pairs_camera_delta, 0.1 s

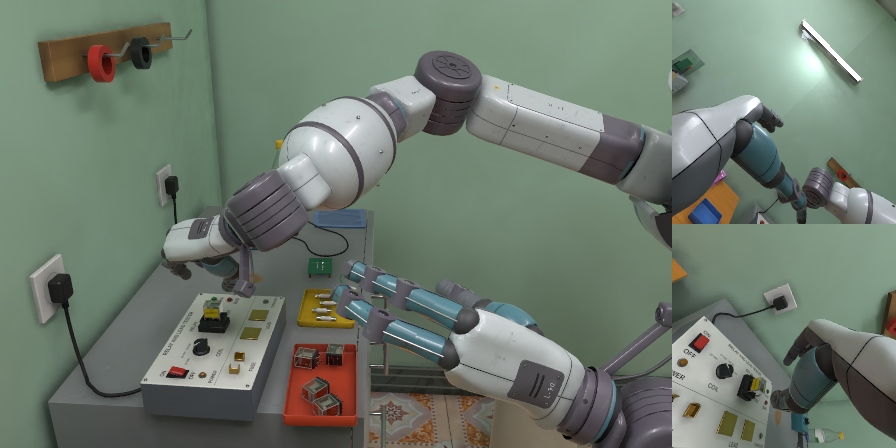R -210 86 949, -3 52 86, -96 -24 12, 33, tips 21 21 153, 22 95 155, 9 55 93. L 68 61 561, -61 -39 70, 71 13 69, 119, tips 21 13 152, 30 -130 154, 6 -130 154. Camera 1405, -1 -93 -37

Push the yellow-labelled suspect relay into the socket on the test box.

R: position x=+1 y=-38 z=-36 rotation rx=+0.1 ry=+0.1 rz=+0.0 grip=+6 thumb thumb_x=+0 thumb_y=-4 thumb_z=+0 index index_x=+0 index_y=+4 index_z=+0 middle middle_x=-1 middle_y=+0 middle_z=+0 | L: position x=+0 y=+0 z=+0
